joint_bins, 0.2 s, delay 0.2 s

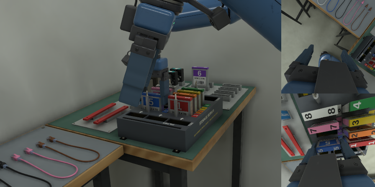R joints -25 42 42 0 -84 115, 608 31 90, 0 0 -100, -100 0 0, 76. L joints 24 0 131 0 -111 0, 424 369 237, 31 14 -94, 41 -91 0, 94. Torso joints 830. Base. Camera 181 714 352, 54 -79 -29, -83 -55 -7

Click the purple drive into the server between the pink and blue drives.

131 124 148 128 113 125 206 128 128 128 128 128 128 255 128 128 128 128
